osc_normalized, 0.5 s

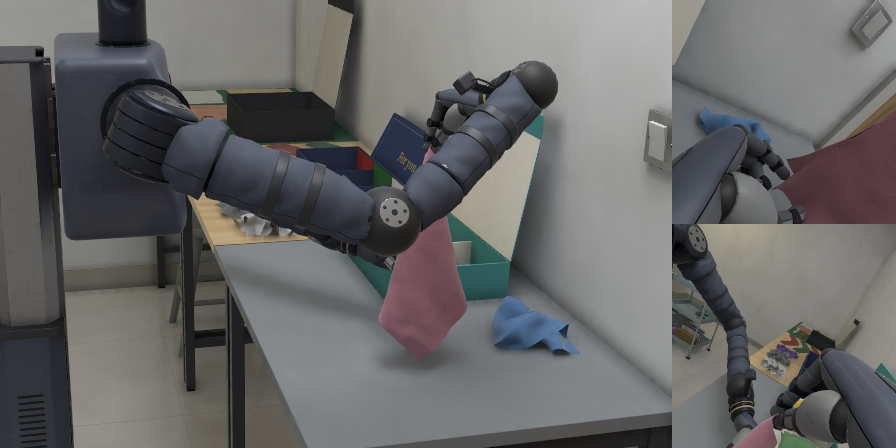R 528 -44 1167, -31 36 -88, -16 89 42, 0, tips 11 44 125, 19 50 125, 6 45 63, -10 43 56, -22 42 51. L 533 13 929, 9 -96 -26, -100 -9 0, 16, tips 15 -25 124, 15 -68 125, 7 -44 74, -10 -40 66, -22 -39 60. Base. Camera -38 -1567 1556, 25 92 -31, 97 -25 2

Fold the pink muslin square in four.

[0.000, 0.000, 0.000, 0.000, 0.000, 0.000, 0.99, 0.000, 0.000, 0.000, 0.000, 0.000, 0.000, 0.000, 0.000, 0.000, 0.000, 0.000, 0.000, 0.000, 0.000, 0.000, 0.002, -0.006, -0.001, 0.000, 0.000, 0.000, 0.66, 0.000, 0.000, 0.000, 0.000, 0.000, 0.000, 0.000, 0.000, 0.000, 0.000, 0.000, 0.000, 0.000, 0.000, 0.000, 0.000, 0.000, 0.000]
